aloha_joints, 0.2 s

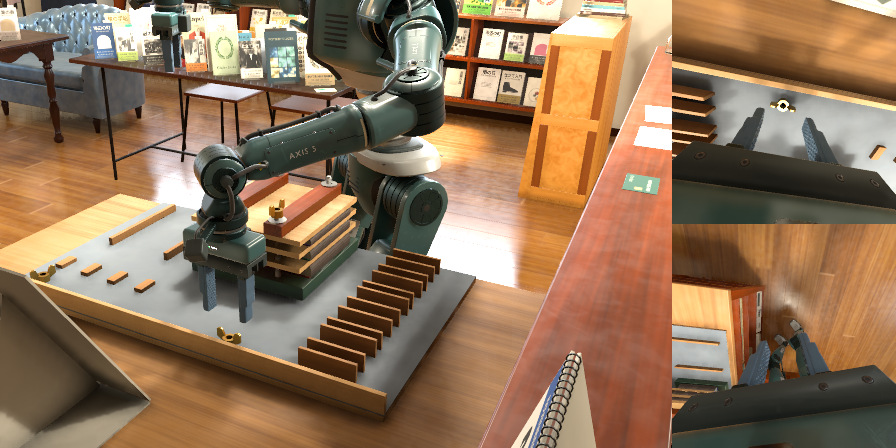R joints 80 65 -66 118 93 -105 -97, 390 -284 264, 0 0 -100, -51 -86 0, 42. L joints 65 63 -76 66 83 -77 40, 490 501 74, 0 0 -100, 61 -79 0, 54. Torso joints 487. Base. Camera 705 1350 603, -37 -83 -42, -91 40 2
[1.136, 1.092, -1.333, 1.152, 1.453, -1.353, 0.706, 0.49, 1.388, 1.130, -1.150, 2.061, 1.619, -1.833, -1.691, 0.38, 0.487, 0.000, 0.000, 0.000]

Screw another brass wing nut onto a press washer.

[1.128, 1.083, -1.331, 1.122, 1.451, -1.338, 0.680, 0.49, 1.388, 1.130, -1.150, 2.061, 1.619, -1.833, -1.691, 0.38, 0.487, 0.000, 0.000, 0.000]
